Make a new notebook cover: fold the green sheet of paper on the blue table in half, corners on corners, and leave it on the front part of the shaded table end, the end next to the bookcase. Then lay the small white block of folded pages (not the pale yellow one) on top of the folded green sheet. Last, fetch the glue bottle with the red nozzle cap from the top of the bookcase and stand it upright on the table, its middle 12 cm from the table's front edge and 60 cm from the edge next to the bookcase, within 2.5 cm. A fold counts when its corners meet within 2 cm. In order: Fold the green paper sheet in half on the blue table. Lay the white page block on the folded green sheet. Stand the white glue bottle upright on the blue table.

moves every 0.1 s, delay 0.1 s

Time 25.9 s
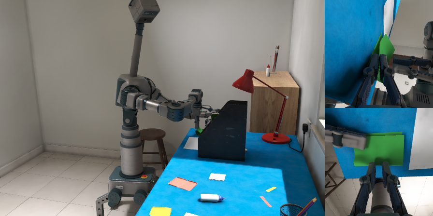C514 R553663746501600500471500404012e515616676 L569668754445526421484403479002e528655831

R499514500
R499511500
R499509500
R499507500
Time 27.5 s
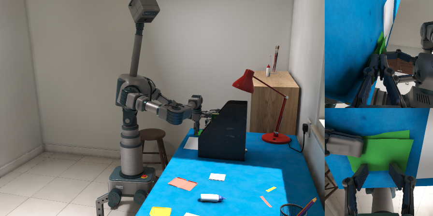C514 R553671747501600500471500404054e514620676 L569668754445526421484403479002e527655831

R500504500
R500504500500500500510
hold
R500502500
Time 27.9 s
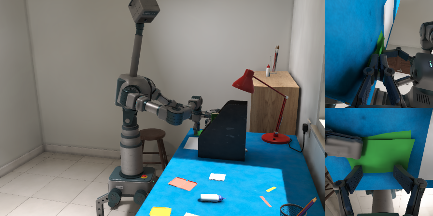C514 R553672747501600500471500404075e514621677 L569668754445526421484403479002e527655831

R500501500500500500497
hold
R500500500500500501496
hold
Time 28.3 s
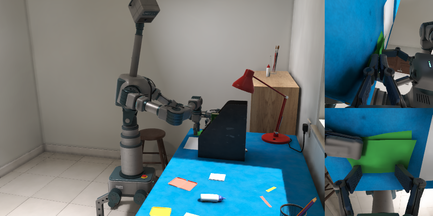C514 R553672747500600501471501404073e514621677 L569668754445526421484403479002e527655831

hold
hold
R499501498500499500507
R499502497500500500512
R499503496
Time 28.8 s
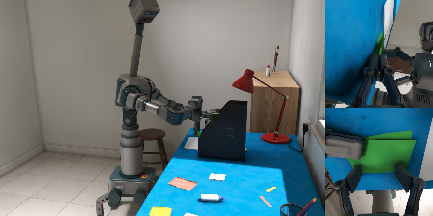C514 R553672747500600501471501404077e513621676 L569668754445526421484403479002e527655831

R499503496 L499505500502500499511
L499500500
L499495501
L499493502
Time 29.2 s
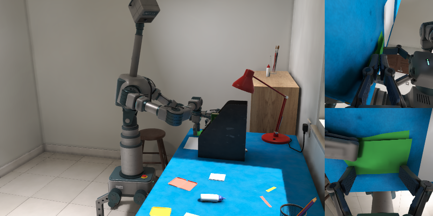C514 R553673746500600501471501404088e513622676 L569668754445527421484404478011e528655832

R499500499499500500500 L500494505
L501495511
L504496518
L506496525
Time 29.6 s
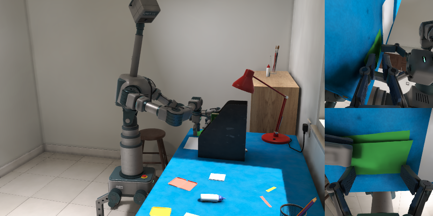C514 R553673746500600501471501404088e513621675 L570666757445528421484404477013e528654835

L507494529500499500503
L507492530
L506490527
R499501500499500500497 L504492517
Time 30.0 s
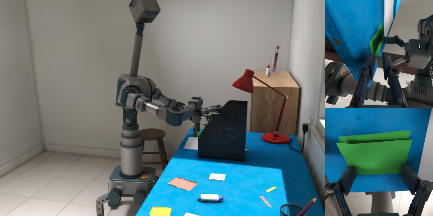C514 R553673746500600501471501404088e513621675 L574664769446528421484404477016e529653842

R499501500500500500496
R499501500500500500509
hold
hold
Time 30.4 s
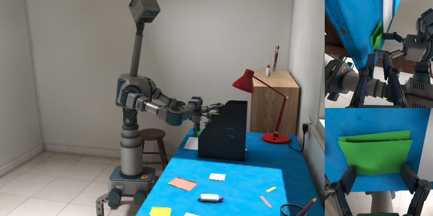C514 R553673746500600500471500404087e513621676 L575663772446528421484404477016e529652843

hold
hold
R499494500
R499485500500500500490
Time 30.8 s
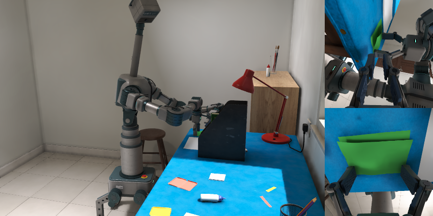C514 R553673746500600500471500404087e513621675 L575663772446528421484404477016e529652843

R499473501
R498467501
R499476501
hold
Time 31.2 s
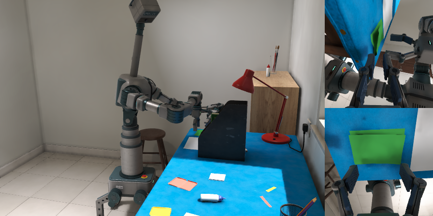C514 R553662746501600500471501404079e514616675 L574662771446528421484404477016e529652843

hold
R499499500
hold
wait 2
R491490481499499496500 L502490511503497495503e500499507
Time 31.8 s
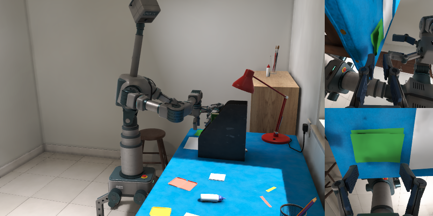C514 R553662746500600500471500404079e514616676 L575663771446528421484404477016e529652843

R482481462498498492500 L506481523506494490507
R477476453497497490500 L507476527508493488500
R477477453497497491497 L507477526508493488504
R479477454497498491500 L507478527508493488500
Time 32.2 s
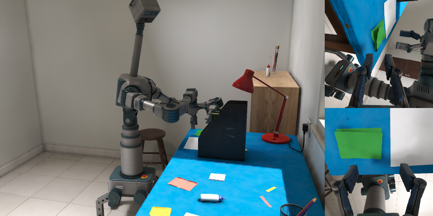C514 R545655731512599498474501403078e501611659 L577655780457542420473410467025e528651854

R479477453497498491500 L506478528508493488504
R478478453497498491500 L503478528508493488500
R478479453497498491500e446487468 L501479529508493488503
R480482452497498491500e441487472 L499480531508493488500
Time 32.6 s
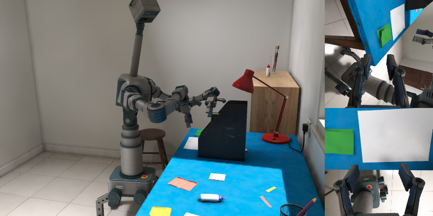C514 R536646711525597495477501403076e479606644 L580646792475558423461421453033e527647866

R481484450497498492497 L496480532507494488504
R482488449497500492500 L493481533507494488500e490494526
R484491449497502492500 L491481534508493488504e488494526
R486494448497503492500 L490482534508493488500
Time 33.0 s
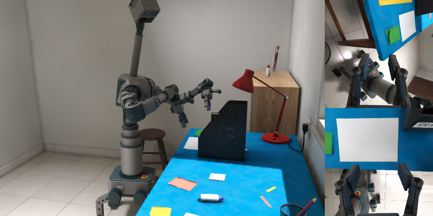C514 R528640689538592492479500402073e449602637 L578638806495570428453435440040e522644879

R486496447497503492500 L490481534508493488504
R486498447498503492500 L489482535508493489500
R487498448498503492500 L489481535508493489503
R488497448497503492500e453494512 L490482535508494488500
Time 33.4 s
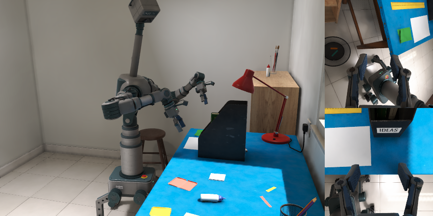C514 R522639666548587487475500403073e421598639 L574631820516577438450452428048e515639892

R489497448497503492500e461496513 L490482534508494488504
R492499446498503492500e468498512 L490481535508493488500
R497501446498503492500e479498509 L489481535508493488504
R505503448498502493500e496502502 L489482535508493488500
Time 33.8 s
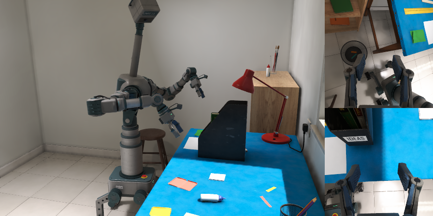C514 R518639643557580482471500404073e406596645 L570623835536579450451471418055e505633903

R514506450499502496500 L489482535507493489504e474488520
R523508455 L489481535508493489500e474490518
R530512458 L490484534508493489500e475492515
R535512461 L491483531507493489500e477495512
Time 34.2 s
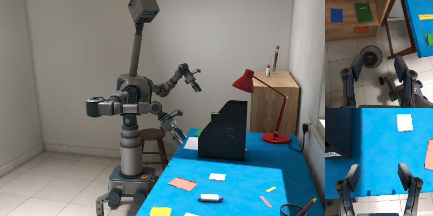C514 R524643621561577480469500405073e413599642 L565615850555575464456489411061e493629912

R536513464 L491486526506495491500e484501506
R537512465500500499500 L495492516504497495500e492502502
R537513465 L498498506501499499503
R537513465
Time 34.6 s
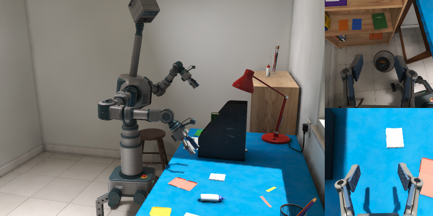C514 R539649604561577481469500405073e431602637 L563611858565571472461500408061e489629914

R535512467
R531510473
R525508479
R515503490
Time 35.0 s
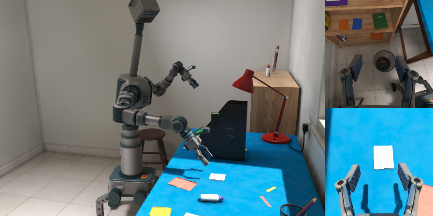C514 R552655589561577480469500405073e449605637 L563611858565571472461500408064e489629914

hold
hold
R501498503
L499499502
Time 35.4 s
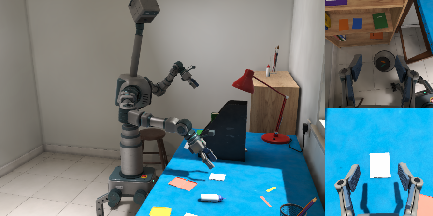C514 R555656587561577480469500405073e451605637 L563611858565571472461500408064e489629914

R502501501500500500496
R507512498
R513524496500500499496
R513529497
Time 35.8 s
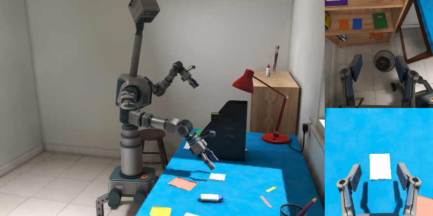C514 R557660586561577480469500405068e456608638 L563611858565571472461500408064e489629914

R508525499500500500500
R503518500
R500512501
R499506501
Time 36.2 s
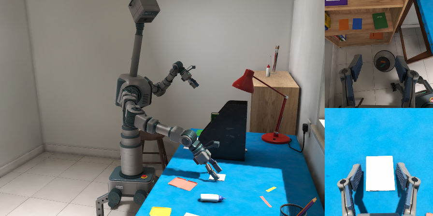C514 R560670585561577480469500405068e460611639 L563611858565571472461500408064e489629914

hold
hold
hold
R499501502502500500492
